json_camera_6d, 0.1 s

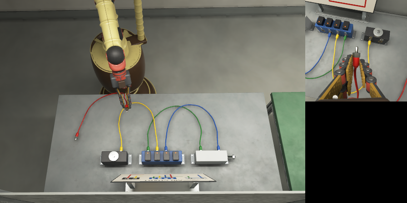R -134 12 1379, 11 79 60, -97 22 -11, 15. Base. Camera 1546, -2 -42 -91
{"arm": {"position": [-0.134, 0.012, 1.379], "rotation": [0.216, 0.568, -0.794, -0.970, 0.220, -0.107], "gripper": 0.015}, "base": [0.000, 0.000, 0.000]}

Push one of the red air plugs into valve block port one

{"arm": {"position": [-0.081, 0.049, 1.407], "rotation": [0.169, 0.509, -0.844, -0.967, 0.250, -0.042], "gripper": 0.000}, "base": [0.000, 0.000, 0.000]}
